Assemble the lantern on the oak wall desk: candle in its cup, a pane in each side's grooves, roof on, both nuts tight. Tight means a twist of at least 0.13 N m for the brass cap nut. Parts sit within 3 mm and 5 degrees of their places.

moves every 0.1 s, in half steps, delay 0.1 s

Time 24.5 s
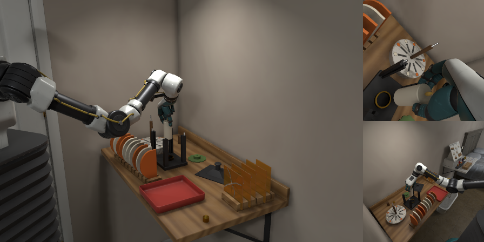C518 R485618613518598509449502586032t514527626i523574625m503574624r490540566l478539560e438594535

R496558498
R496560498
R496556498
R496548498
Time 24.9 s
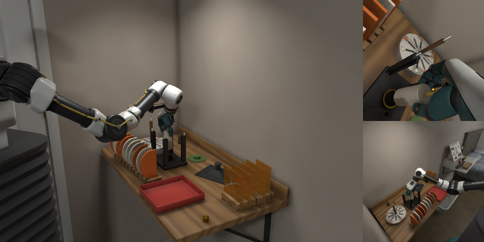C518 R484632613518598508449502586032t514527626i523574625m503574624r490540566l478539560e436597535

R499534499
R499520499
R497508497
hold
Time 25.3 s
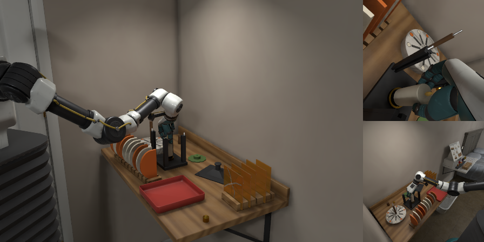C518 R484639613518598509449502586032t514527626i523574625m503574624r490540566l478539560e434599534

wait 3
R497496500
R497500500
R497502500
R499502499
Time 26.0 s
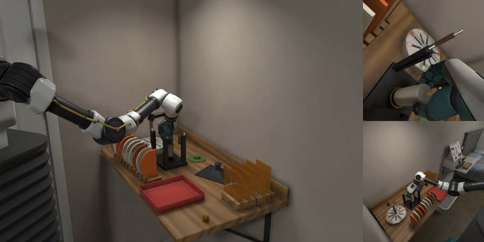C518 R484639613519598509449502586032t514527626i523574625m503574624r490540566l478539560e434599534

R499502499
R497502500
R496504498
R496504498
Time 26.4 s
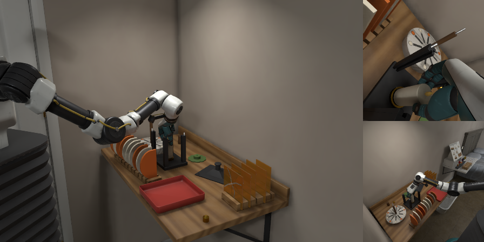C518 R485641613519598509449502586032t514527626i523574625m503574624r490540566l478539560e434599534

R496504498
R497504500
R497504500
R496504498
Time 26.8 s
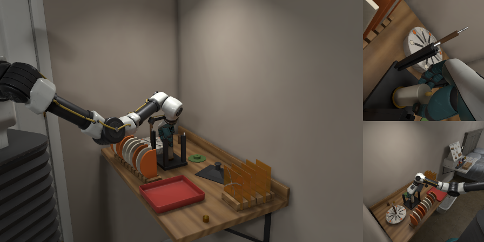C518 R484643613519598509449502586032t514527626i523574625m503574624r490540566l478539560e434600534

R497502497
hold
hold
Rt500509498i500496499m500496499
Rt501500500i500499500m500499500
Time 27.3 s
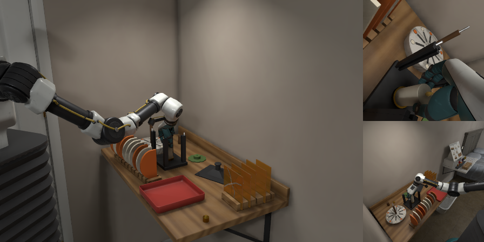C518 R484644613519598509449502586033t514526626i523575625m503574624r490540566l478539560e434600535

Rt500498500i500502500m500502500
Rt500496500i500504500m500504500
Rt500485498i500511500m500511500
Ri500511500m502512500
Rt501491499i500505501m503505501
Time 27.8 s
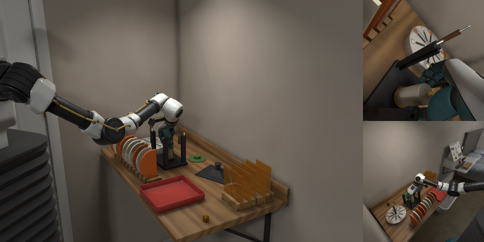C518 R485644613519598509449502586055t514514625i524585625m503584625r490540566l478539560e434600534

Rt501499500i500497501m503497501
Ri500494500m501494500
Rm501496500
R497494500
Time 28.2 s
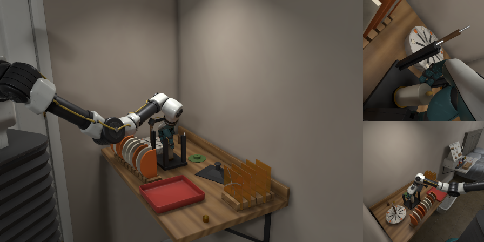C518 R484644613519598509449502586054t515513625i524581626m506581625r490540566l478539560e434600534

hold
R496486498
R496468498
R497448497
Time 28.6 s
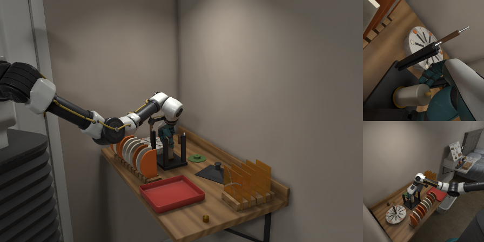C518 R484642613519598509449502586053t515513625i524580625m507580625r490540566l478539560e434600534

R499430499
R499422499500502500500
R497422500503504500500
R496436498511510500500
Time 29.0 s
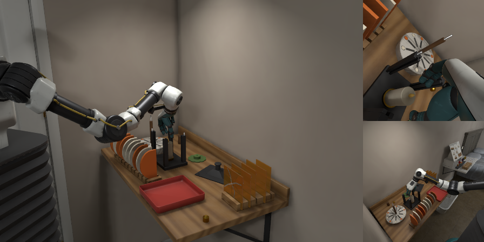C518 R484627613519598509451501587053t515513625i524580625m507580625r490540566l478539560e436597534

R497454497520518500500
R497472494526524498500
R497478494528526498500
R494478494527526496500
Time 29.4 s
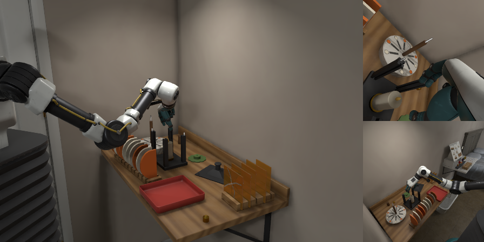C518 R485621613522596520463489592053t515513625i524580625m507580625r490540566l478539560e438601526

R494478497526524495500
R493480498521518493500
R496480498516514496500
R497484500509508497500
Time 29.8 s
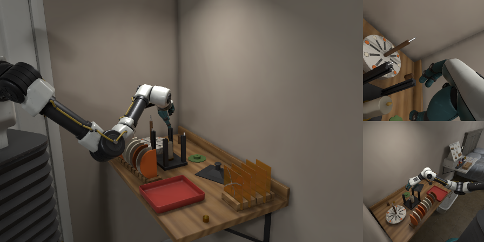C518 R484616613529590532476474594053t515513625i524580625m507580625r490540566l478539560e437606515

R499490499
hold
hold
hold
B501497498
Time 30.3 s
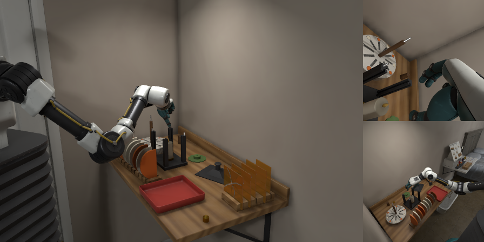C518 R485615613530589533478472594053t515513625i524580625m507580625r490540566l478539560e436607513

B504487493
B507474486
B510462480
B512454475
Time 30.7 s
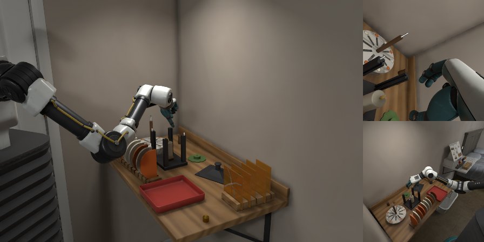C518 R491614609531589532480473594053t515513625i524580625m507580625r490540566l478539560e443607510

B514449473
B514450473
B512455476
R484490504 B510462480
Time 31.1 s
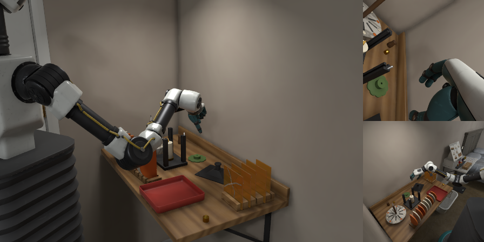C518 R526616591533590530489472596053t515513625i524580625m507580625r490540566l478539560e469607495

B506475486
B503488493
hold
hold
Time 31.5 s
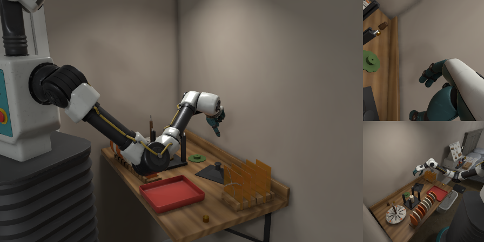C518 R537616583534589529492472596053t515513625i524580625m507580625r490540566l478539560e474607491

hold
hold
hold
hold
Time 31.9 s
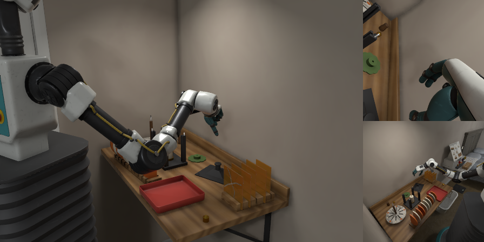C518 R536615583535589528492473596053t515513625i524580625m507580625r490540566l478539560e474607491

hold
hold
hold
hold
